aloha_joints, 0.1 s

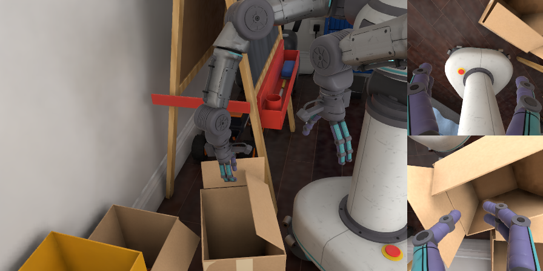R joints 93 9 17 69 -25 -41 -31, 341 -166 442, -23 5 -97, 67 73 -12, 23, tips 0 -21 96, 8 14 97, -8 14 97. L joints 115 20 63 118 104 64 -1, 266 43 629, 0 0 -100, 0 -100 0, 83, tips 0 50 96, 8 -49 97, -8 -49 97. Torso joints 22. Camera 670 429 1020, -33 -76 -56, -89 45 -8
[2.015, 0.342, 1.091, 2.053, 1.824, 1.111, -0.021, 1.00, 0.000, 0.050, 0.096, 0.008, -0.049, 0.097, -0.008, -0.049, 0.097, 1.620, 0.162, 0.301, 1.199, -0.436, -0.717, -0.549, 0.28, 0.000, -0.021, 0.096, 0.008, 0.014, 0.097, -0.008, 0.014, 0.097, 0.022]

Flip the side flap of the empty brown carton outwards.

[2.014, 0.342, 1.091, 2.053, 1.824, 1.111, -0.021, 1.00, 0.000, 0.050, 0.096, 0.008, -0.049, 0.097, -0.008, -0.049, 0.097, 1.529, 0.151, 0.320, 1.066, -0.403, -0.760, -0.540, 0.19, 0.000, -0.018, 0.095, 0.008, 0.011, 0.096, -0.008, 0.011, 0.096, 0.022]
